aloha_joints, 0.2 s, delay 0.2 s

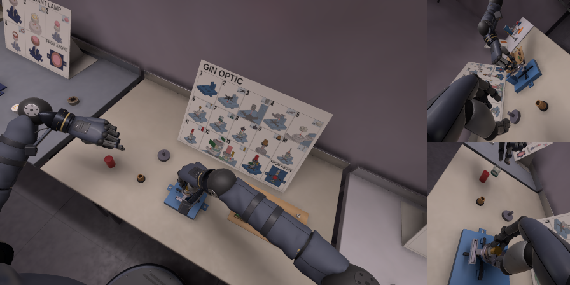R joints 75 23 -96 102 69 -45 8, 452 64 973, 0 0 -100, 26 97 -1, 10, tips 14 34 125, 24 59 126, 7 60 125, -10 42 57, -22 41 51. L joints -8 35 29 112 97 -87 -76, 408 325 1032, 38 -31 -87, -21 89 -41, 22, tips 15 -21 124, 15 -73 125, 7 -43 74, -10 -40 66, -22 -39 59. Torso joints 804. Camera 216 -89 1647, 53 22 -82, 53 -84 12
[-0.143, 0.606, 0.510, 1.958, 1.689, -1.522, -1.324, 0.23, 0.015, -0.021, 0.124, 0.015, -0.073, 0.125, 0.007, -0.043, 0.074, -0.010, -0.040, 0.066, -0.022, -0.039, 0.059, 1.306, 0.409, -1.675, 1.777, 1.210, -0.783, 0.133, 0.10, 0.014, 0.034, 0.125, 0.024, 0.059, 0.126, 0.007, 0.060, 0.125, -0.010, 0.042, 0.057, -0.022, 0.041, 0.051, 0.804]

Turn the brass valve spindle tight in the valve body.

[-0.143, 0.607, 0.511, 1.959, 1.690, -1.522, -1.323, 0.23, 0.015, -0.022, 0.124, 0.015, -0.073, 0.125, 0.006, -0.043, 0.073, -0.010, -0.041, 0.066, -0.022, -0.039, 0.060, 1.154, 0.336, -1.575, 1.927, 0.593, -1.245, 1.083, 0.00, 0.017, 0.047, 0.120, 0.022, 0.052, 0.124, 0.006, 0.054, 0.122, -0.011, 0.043, 0.056, -0.022, 0.041, 0.051, 0.804]
